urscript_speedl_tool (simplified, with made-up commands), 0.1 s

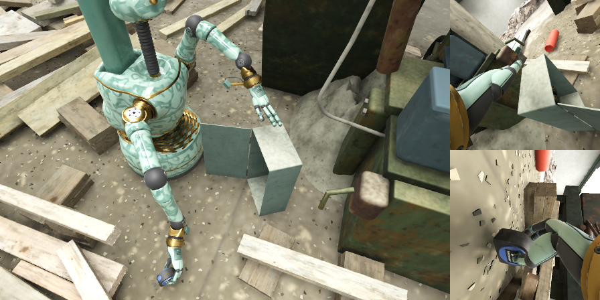R -219 1060 234, -56 70 -45, 53 -12 -84, 26, tips 13 18 105, 23 56 105, 3 58 105. L 121 707 686, 9 99 -11, -61 14 78, 25, tips 46 -87 62, 22 -121 81, 4 -129 86. Camera 1131, -1 80 61, 100 1 0

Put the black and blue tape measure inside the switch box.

right: speedl(in_tool([0.121, -0.050, -0.138, -0.56, 0.12, -0.52]), a=5)
right: rq_move(219)
right: set_thumb([0.000, 0.000, 0.000])
right: set_index([0.000, 0.000, 0.000])
right: set_middle([0.000, 0.000, 0.000])
left: speedl(in_tool([0.000, 0.000, 0.000, 0.00, 0.00, 0.00]), a=5)
left: rq_move(176)
left: set_thumb([0.000, 0.000, 0.000])
left: set_index([0.000, 0.000, 0.000])
left: set_middle([0.000, 0.000, 0.000])
